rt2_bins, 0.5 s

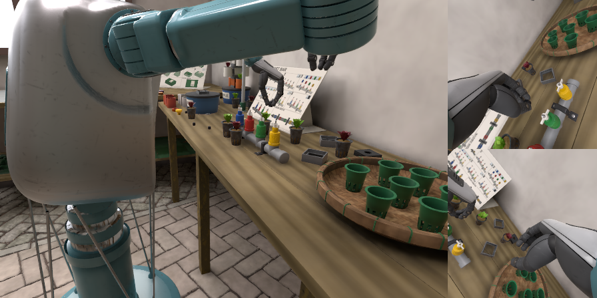R 520 -299 1052, 0 0 -100, 100 0 0, 26, tips 15 26 125, 23 67 125, 7 67 125. L 565 -97 925, -3 -4 -100, -75 66 0, 1, tips 16 -39 124, 24 -58 126, 6 -51 124. Base. Camera -82 -720 1078, 56 76 -34, 81 -59 1

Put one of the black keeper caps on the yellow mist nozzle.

0 128 128 128 128 128 128 185 128 128 128 128 128 128 128 128 128 92 73 126 128 129 176 255 128 128 128 128 128 128 128 128 128 128 128 128
